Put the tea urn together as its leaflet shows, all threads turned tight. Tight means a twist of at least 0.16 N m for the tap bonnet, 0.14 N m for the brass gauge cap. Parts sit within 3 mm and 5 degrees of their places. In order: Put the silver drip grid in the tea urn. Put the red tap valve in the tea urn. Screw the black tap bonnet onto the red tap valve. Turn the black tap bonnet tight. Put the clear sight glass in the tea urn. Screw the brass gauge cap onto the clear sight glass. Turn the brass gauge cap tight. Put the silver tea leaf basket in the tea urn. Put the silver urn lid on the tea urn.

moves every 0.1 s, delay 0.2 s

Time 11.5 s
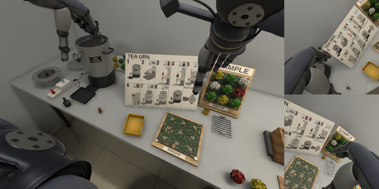C546 R542555318500600500550500587096t515488623i521606624m504606625r487607622l472604602e601519261 L463540331500600500450500413096t515512623i521394624m504394625r487393622l472396602e382529290

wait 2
Ri501500500r500489501l500498501
Ri502500500m501500500r500458494l502476507
Rm502500500r502436467l506446496
Rm502500500r503448447l507438468
Ri501500500r502475456l504462454
Rl502488462
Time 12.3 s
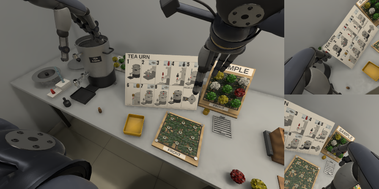C546 R542555318500600500550500587096t515488623i523605624m505606625r488564614l474578609e601519261 L463540331500600500450500413096t515512623i521394624m504394625r487393622l472396602e382529290

Rl500500484
Rt500501500i500499500m500499500r500501495l501500494
R504505500t500509501i500488501m500491500e504499496
R511513501500499500500t500511501i500485501m500488500e509498491
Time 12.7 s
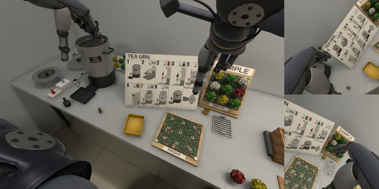C546 R542555318500600500550500587096t515488623i524605624m506606625r490539571l479539562e601519261 L463540331500600500450500413096t515512623i521394624m504394625r487393622l472396602e382529290

R522524503t500515501i500487500m500488500e517506488
R531535504500498500500t500512500i500489500m500488500e525519487
R537542504t500513500i500488500m500488500
R539544504500498500500t500513500i500487500m500488500
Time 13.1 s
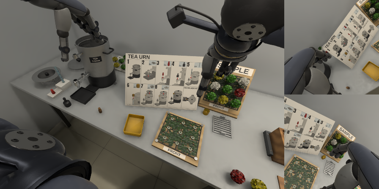C546 R547561319500600500549500587079t515499624i524591625m506595625r490540567l479539559e606520258 L463540331500600500450500413096t515512623i521394624m504394625r487393622l472396602e382530290

R538545505500498500500t500513500i500488500m500488500e527536483
R537545505500498500500t500511500i500488500m500488500e524536482
R537544504501498500500t500509500i500488500m500488500
R538544504501498500500t500509500i500495500m500488500
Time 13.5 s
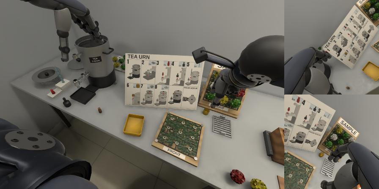C546 R563580321500600500546500589048t515515624i524576625m506580625r490540566l479539559e618534251 L463540331500600500450500413096t515512623i521394624m504394625r487393622l472396602e382530290

R539545504500498500500t500509500i500495500m500495500
R538545505500498500500t500503500m500495500
R537544505501498500500t500504500
R537545504501498500500t500505499i500497499m500495499r500500499
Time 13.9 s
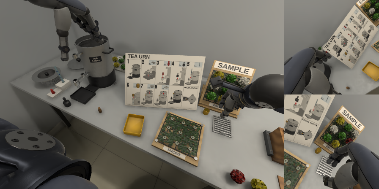C546 R580600323500600500543501590025t515526624i524566625m506567625r490540566l479539559e626547242 L463540331500600500450500413096t515512623i521394624m504394625r487393622l472396602e382529290

R533547504500498500500t500501500i500499500m500499500
R527548503500498500500t500501500
R519542502t500499500i500501500
R510531501i500501500
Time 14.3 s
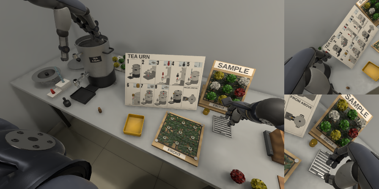C546 R596621325500600499540501592017t515531624i524563625m506563625r490540566l479539559e630558235 L463540331500600500450500413096t515512623i521394624m504394625r487393622l472396602e382529290

R503518501
hold
R500501500
hold
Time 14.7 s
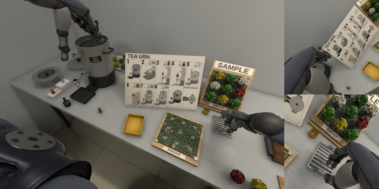C546 R602635325500600499539501592019t515530624i524564625m506564625r490540566l479539559e629564234 L463540331500600500450500413096t515512623i521394624m504394625r487393622l472396602e382529290

hold
R500503500
R500509500
R500516500
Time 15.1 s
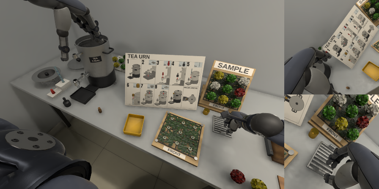C546 R602636325500600500539500592019t515530624i524564625m506564625r490540566l479539559e629565234 L463540331500600500450500413096t515512623i521394624m504394625r487393622l472396602e382529290

R499521500
R499519500
R500512500
R500505500
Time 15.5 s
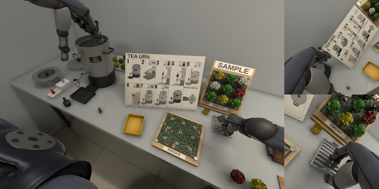C546 R602643325500600500539501592019t515530624i524564625m506564625r490540566l479539559e629568235 L463540331500600500450500413096t515512623i521394624m504394625r487393622l472396602e382529290

hold
R500500500
hold
Ri500499500m500499500
Rt500504500i500495500m500495500
hold
Ri500495500m500495500
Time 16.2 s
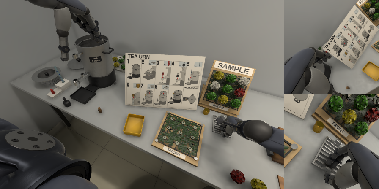C546 R602645325500600500539500592019t515530624i524564625m506564625r490540566l479539559e628570235 L463540331500600500450500413096t515512623i521394624m504394625r487393622l472396602e382529290

Rt500504500i500495500m500494500
Ri500495500m500495500
Rt500503501i500495500m500494500
Rt500504500i500494500m500500499
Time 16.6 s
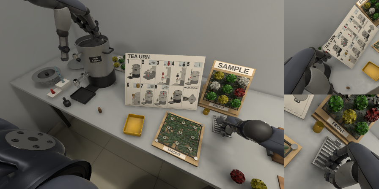C546 R602645325500600500539500592009t515534624i524558626m506557626r490540566l479539559e628570235 L463540331500600500450500413096t515512623i521394624m504394625r487393622l472396602e382529290

Rt500504499i499498499m500497498
Rt501512495i498495497m500494496r500501498l500501498
Rt502519492i497492496m499490496r500500497l500500497
Rt502520492i498491496m499491496r500500497l501500497
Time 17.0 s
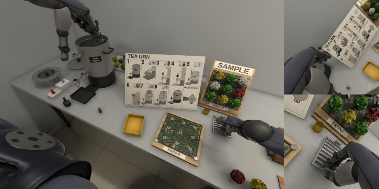C546 R602645325500600500539500592003t515536625i524554626m506555625r490540566l479539559e628570235 L463540331500600500450500413096t515512623i521394624m504394625r487393622l472396602e382529290

Rt502520492i498490496m499490496r500500497l501501498
Rr500500497l501501498
Rr500500497l500500498
Rr500500497l500500498
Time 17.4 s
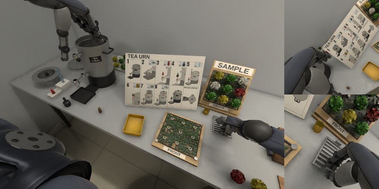C546 R602646325500600500539500592001t515538624i523553625m505553625r490540563l479539556e628570235 L463540331500600500450500413096t515512623i521394624m504394625r487393622l472396602e382529290

R499493500
R498483500500499500500r500501497l500501498e502488500
R490472499501496499500
R478463498503492499500
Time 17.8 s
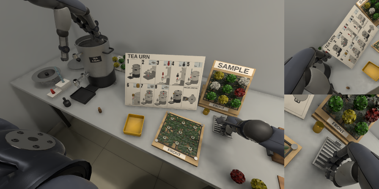C546 R601644325500600500539500592001t515537624i523553625m506553625r490540559l479540554e628569235 L463540331500600500450500413096t515512623i521394624m504394625r487393622l472396602e382529290

R466461499505487499500r500501499l500501499
R456465498505483498500
R450470497506481499500
R449472498506480500500t502518493m500489494r499501499
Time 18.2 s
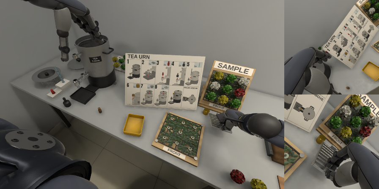C546 R592630325501600504528496596001t515538623i523554625m506554626r490541557l478541552e629563234 L463540331500600500450500413096t515512623i521394624m504394625r487393622l472396602e382529290

R449472498506480500500
R448472497506480500500
R449471497507480501500e493487515
R450472498507480502500
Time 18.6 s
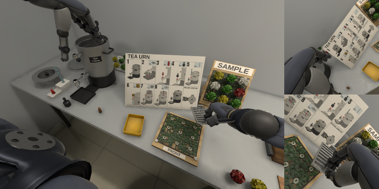C546 R570617324500599513498487599001t515538623i523554625m507554626r490542556l478542551e628559238 L463540331500600500450500413096t515512623i521394624m504394625r487393622l472396602e382529290

R450472498506480502500
R451473498506481502500
R459477498505484503500
R471483498503488502500
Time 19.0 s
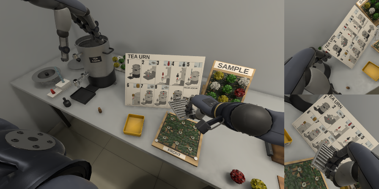C546 R547605324493597522468477592001t515538623i523554625m507554626r490542556l478542551e625553245 L463540331500600500450500413096t515512623i521394624m504394625r487393622l472396602e382529290

R485491499502494501500
R495496500501498501500
hold
hold
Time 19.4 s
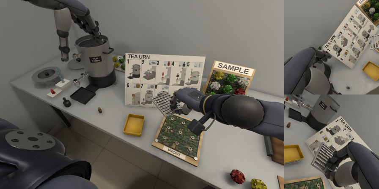C546 R533597323487596525453471583001t515538623i523554625m507554626r490542556l478542551e621550251 L463540331500600500450500413096t515512623i521394624m504394625r487393622l472396602e382529290

R500500499
B497500503
B490500512
B480500525
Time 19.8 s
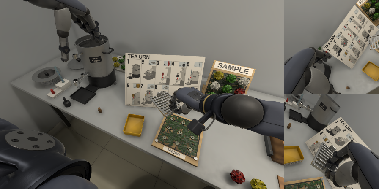C546 R533597323486596525452471583001t515538623i523554625m507554626r490542556l478542551e621550251 L463540331500600500450500413096t515512623i521394624m504394625r487393622l472396602e382529290

R497498498 B470499538
L496498495 B461498549
L496499496 B453498557
B447497563
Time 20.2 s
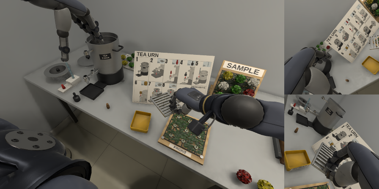C546 R532597323486596525453471583001t515538623i523554625m507554626r490542556l478542551e620550250 L463540331500600500450499413096t515512623i521394624m504394625r487393622l472396602e381529289

Rm498488493r500501499 L500499498 B443496569
B440496573
R499499499 B439496573
B439496573
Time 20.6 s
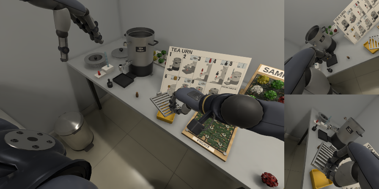C546 R532597323486596525453471583001t515538623i523554625m507554626r490542556l478542551e621550251 L463540331500600500450500413096t515512623i521394624m504394625r487393622l472396602e382530289

B441496570
B445496566
B451497559
R502500500 B458498549
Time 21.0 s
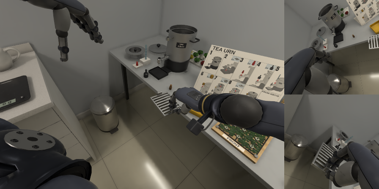C546 R532597323486596525453471583001t515538624i523554625m506554626r490543556l478542551e621550251 L463540331500600500450500413096t515512623i521394624m504394625r487393622l472396602e382530290

B466498540
B475499530
R502500501 L503500502 B485499517
R503500501500500501500
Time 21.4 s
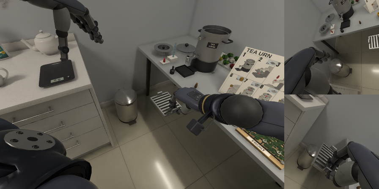C546 R533597323486596526453471583001t515538624i523554625m506554626r490543556l478542551e621550252 L463540331500600500450500413096t515512623i521394624m504394625r487393622l472396602e382530291

B505499501
L503501502 B514499499
B523499500
B531499500
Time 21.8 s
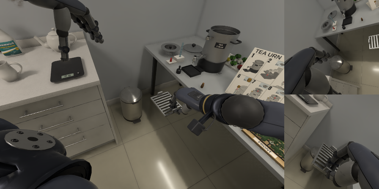C546 R533597323486596526453471583001t515538624i523554625m506554626r490543556l478542551e622550251 L463540331500600500450500413096t515512623i521394624m504394625r487393622l472396602e382530291

B539500501
B546500499
B552500496
B558499494
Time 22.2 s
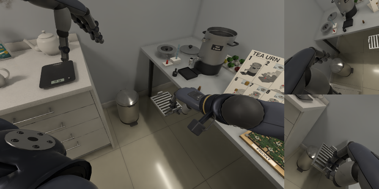C546 R533597323486596526453471583001t515538624i523554625m506553626r490543556l478542551e622550251 L463540331500600500450500413096t515512623i521394624m504394625r487393622l472396602e382529290

B562499494
Rt501517493 B565500494
B567500494
R500500500 B568499492
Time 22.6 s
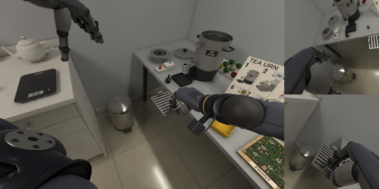C546 R533597323486596525453471583001t515538624i523554625m506553626r490543556l478542551e621550251 L463540331500600500450500413096t515512623i521394624m504394625r487393622l472396602e382529290

B567499492
B566500494
B563500495
B559500493
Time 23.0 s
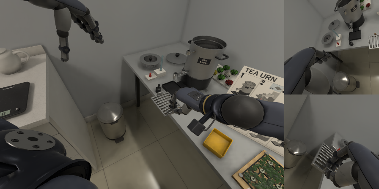C546 R533597323486596525453471583001t515538623i523554625m506553626r490543556l478542551e621550250 L463540331500600500450500413096t515512623i521394624m504394625r487393622l472396602e382529290

B554500493
B548500494
B541500495
B534500496
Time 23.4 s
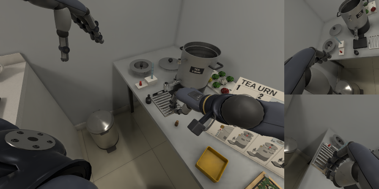C546 R533597323486596525453471583001t515538623i523554625m506553626r490543556l478542551e621550250 L463540331500600500450500413096t515512623i521394624m504394625r487393622l472396602e382529289

B526500497
B517500498
B508500499
hold
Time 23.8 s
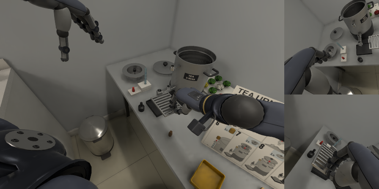C546 R533597323485596525453471583001t515538623i523554625m506553626r490543556l478542551e621550250 L463540331500600500450500413096t515512623i521394624m504394625r487393622l472396602e382529289

hold
hold
hold
R503510501500499500500 B500500500
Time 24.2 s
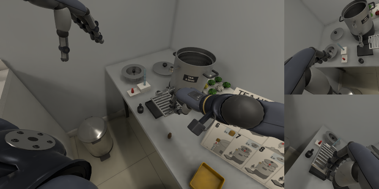C546 R533597323486596525453471583001t515538623i523554625m506553626r490543556l478542551e621550251 L463540331500600500450500413096t515512623i521394624m504394625r487393622l472396602e382529290

R505521500
R505536499500499500500
R503549500
R499559500500501501500
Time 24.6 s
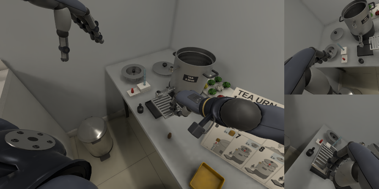C546 R534601323486596525452471583001t515538623i523554625m506553626r490543556l478542551e622553250 L463540331500600500450500413096t515512623i521394624m504394625r487393622l472396602e382529290

R497560500500502501500
R497538499501502500500
hold
hold
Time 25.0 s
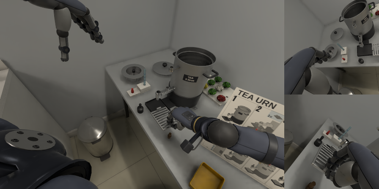C546 R534626323485596525453471583001t515538623i523554625m506553626r490543556l478542551e620572249 L463540331500600500450500413096t515512623i521394624m504394625r487393622l472396602e382529290

R500499500t500517494i499490496
R500500502
R500501507
R499503514501499500500
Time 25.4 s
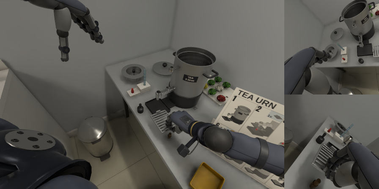C546 R533629323486596526454471584001t515538623i523554625m506553626r490543556l478542551e620576249 L463540331500600500450500413096t515512623i521394624m504394625r487393622l472396602e382529290

R497506525502498500500
R497509534502499499500
R497510538502499499500
R496511538502499500500
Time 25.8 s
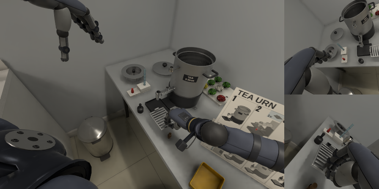C546 R533631330485595527452470583001t515538624i525554625m506553626r490543556l478542551e617576253 L463540331500600500450500413096t515512623i521394624m504394625r487393622l472396602e382529290

R496510537503499500500
R497509535503498500500
R498507528
R499504519
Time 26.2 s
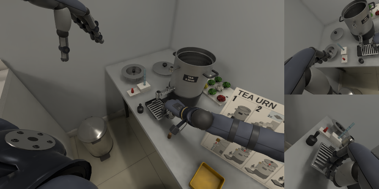C546 R531636347486595529451468581001t515538624i525554625m506553626r490543556l478542551e608575262 L463540331500600500450500413096t515512623i521394624m504394625r487393622l472396602e382529290

R499502509501500499500
Rt502517493i497491496
hold
hold
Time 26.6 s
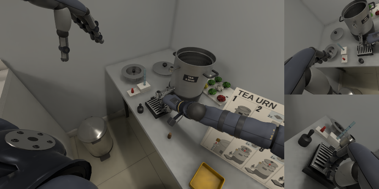C546 R530638356486594530449467580001t515538624i525554625m506553626r490543556l478542551e602574268 L463540331500600500450500413096t515512623i521394624m504394625r487393622l472396602e382529290

R501502499500502501500
R501504499499503501500
R501506499
R500506500
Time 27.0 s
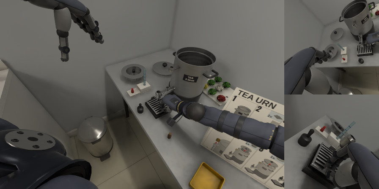C546 R531639356486594530450467580001t515538623i524554625m506553626r490543556l478542551e602575268 L463540331500600500450500413096t515512623i521394624m504394625r487393622l472396602e382529290

R500506500
R500504500
hold
hold
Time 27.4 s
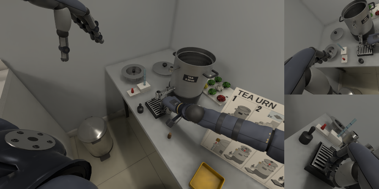C546 R531641356486595530451468581001t515538623i524554625m506553625r490543556l478542551e602577267 L463540331500600500450500413096t515512623i521394624m504394625r487393622l472396602e382529290

R501499500
R501495499
R500491500
R500491500
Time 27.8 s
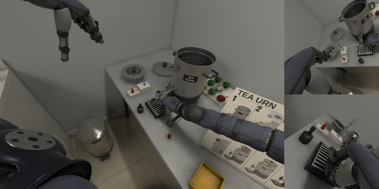C546 R531641356487595530451468581001t515538623i524554625m506553625r490543556l478542551e602577267 L463540331500600500450500413096t515512623i521394624m504394625r487393622l472396602e382529290

R500494499
hold
hold
hold
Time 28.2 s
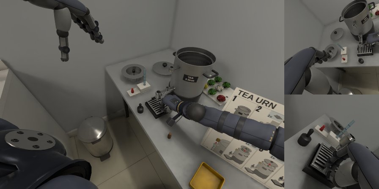C546 R531638356486595530451468581001t515538623i524554625m506553625r490543556l478542551e603575268 L463540331500600500450500413096t515512623i521394624m504394625r487393622l472396602e382529290

R500502500499499502500
R499504500
R499506500
R499507500500500501500
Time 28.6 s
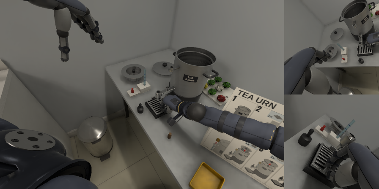C546 R531639356485595529451468581001t515538623i524554625m506553625r490543556l478542551e602575268 L463540331500600500450500413096t515512623i521394624m504394625r487393622l472396602e382529290

R500505500
R501504500
hold
hold
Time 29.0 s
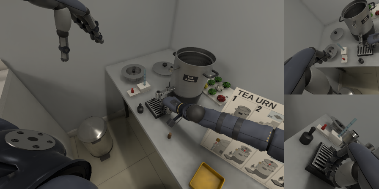C546 R530642356484595528452467581001t515538623i524554625m506553625r490543556l478542551e602576268 L463540331500600500450500413096t515512623i521394624m504394625r487393622l472396602e382529290

hold
R499500499t501508498i499495498m500494497
Rt499500500i500499500m500499500
Rt500499500i500502500m500502500
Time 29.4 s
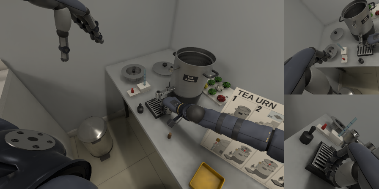C546 R531642356484595528452467581001t515538623i524554625m506553625r490543556l478542551e602577268 L463540331500600500450500413096t515512623i521394624m504394625r487393622l472396602e382529290

Rt500498500i500503500m499503500
Rt500497499i500504499m500504499
Rt500493500i500508500m500509500r500499502l500499501
Rt500492500m500508500r501497503l500500503
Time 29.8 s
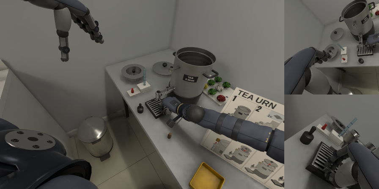C546 R530642356484595528452467581006t515535624i524557625m506556626r490543556l478542551e602577268 L463540331500600500450500413096t515512623i521394624m504394625r487393622l472396602e382529290

Rt500496501r500498506l500499504
Rr500499504
Rr500500503l501498505
Rr500500502l501498503
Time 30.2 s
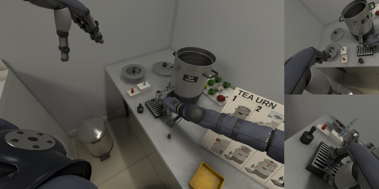C546 R530642356484594529452467581021t515528624i524564625m506564626r490540559l478541554e602577268 L463540331500600500450500413096t515512623i521394624m504394625r487393622l472396602e382529290

Rr500500502l501499503
R501496499r500500502
R503489496r500500502l500500502
R507481489r500500502l500500501
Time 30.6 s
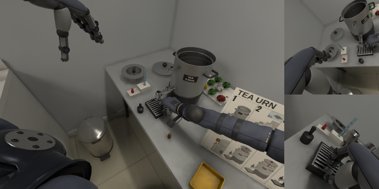C546 R530642356484594528452467581020t515529624i524564625m506565626r490540563l479539558e602577268 L463540331500600500450500413096t515512623i521394624m504394625r487393622l472396602e382529290

R513476479r500500502
R515477475
R513485477
R509492484
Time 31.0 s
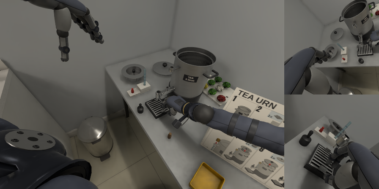C546 R535633349484594529452467581020t515529624i524564625m506565626r490540566l478539560e608573264 L463540331500600500450500413096t515512623i521394624m504394625r487393622l472396602e382529290

hold
R500500499
hold
hold
